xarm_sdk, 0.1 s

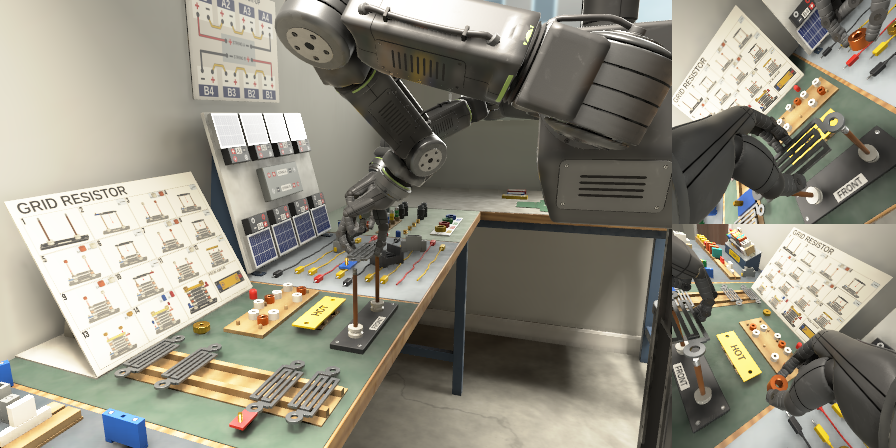R 458 -166 158, -17 30 -94, 88 48 0, 7, tips 14 25 104, 13 52 105, 6 38 53, -8 35 47, -18 35 43. L 403 -12 150, 0 6 -100, -100 3 0, 34, tips 13 -15 105, 20 -62 105, 5 -62 105, -8 -35 47, -17 -32 45. Base. Camera 136 765 378, 37 -90 -22, -93 -38 -2
right.set_servo_cartesian([458.0, -165.8, 158.2, 180.0, -20.2, 118.9])
right.set_gripper_position(78)
right.move_thumb(13.5, 24.9, 104.3)
right.move_index(12.9, 51.9, 104.8)
right.move_middle(5.6, 37.8, 52.9)
right.move_ring(-8.1, 35.2, 47.1)
right.move_little(-18.3, 35.0, 42.6)
left.set_servo_cartesian([403.4, -11.8, 150.3, -180.0, 3.6, -91.6])
left.set_gripper_position(363)
left.move_thumb(13.4, -14.9, 104.5)
left.move_index(20.3, -61.9, 105.5)
left.move_middle(5.0, -61.9, 105.2)
left.move_ring(-8.0, -35.5, 46.9)
left.move_little(-17.2, -32.2, 45.3)
base.move(0.0, 0.0, 0.0)

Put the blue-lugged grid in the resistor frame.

right.set_servo_cartesian([458.0, -166.3, 158.3, 180.0, -20.1, 118.9])
right.set_gripper_position(0)
right.move_thumb(14.8, 37.1, 101.0)
right.move_index(14.8, 39.8, 100.6)
right.move_middle(5.6, 37.9, 52.8)
right.move_ring(-8.3, 34.5, 47.7)
right.move_little(-18.0, 35.0, 42.6)
left.set_servo_cartesian([401.7, -14.1, 145.8, -179.9, 4.1, -91.8])
left.set_gripper_position(206)
left.move_thumb(15.0, -39.5, 97.7)
left.move_index(18.9, -48.3, 102.5)
left.move_middle(4.6, -49.3, 101.1)
left.move_ring(-8.2, -34.8, 47.4)
left.move_little(-17.3, -32.8, 45.2)
base.move(-0.2, -0.1, 0.0)
